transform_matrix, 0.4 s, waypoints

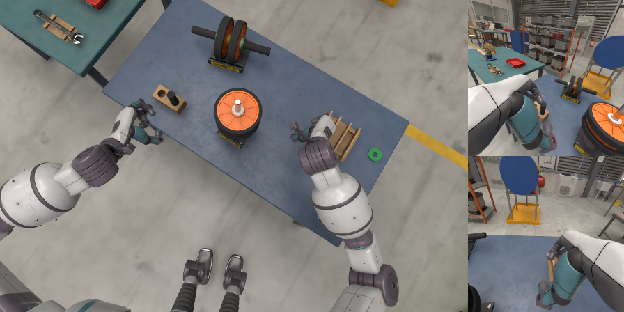R 727 -214 209, 20 32 -92, 73 -68 -8, 34, tips 23 21 139, 23 96 140, 8 54 92. L 614 265 300, 33 -51 -79, -84 -54 0, 29, tips 24 -24 133, 24 -92 135, 8 -54 93. Camera 408 -39 1154, 18 5 -98, 21 -98 -1
right matrix: 0.650 0.733 0.201 0.727 0.663 -0.676 0.323 -0.214 0.372 -0.077 -0.925 0.209; gripper: 0.034; thumb: 0.023 0.021 0.139; index: 0.023 0.096 0.140; middle: 0.008 0.054 0.092
left matrix: 0.428 -0.842 0.328 0.614 -0.669 -0.539 -0.511 0.265 0.607 -0.001 -0.795 0.300; gripper: 0.029; thumb: 0.024 -0.024 0.133; index: 0.024 -0.092 0.135; middle: 0.008 -0.054 0.093

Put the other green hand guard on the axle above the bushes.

right matrix: 0.792 0.482 0.375 0.716 0.423 -0.876 0.233 -0.346 0.441 -0.026 -0.897 0.142; thumb: 0.023 0.021 0.138; middle: 0.008 0.055 0.092
left matrix: 0.429 -0.842 0.328 0.614 -0.670 -0.540 -0.510 0.265 0.606 -0.001 -0.795 0.300; gripper: 0.030; thumb: 0.024 -0.023 0.134
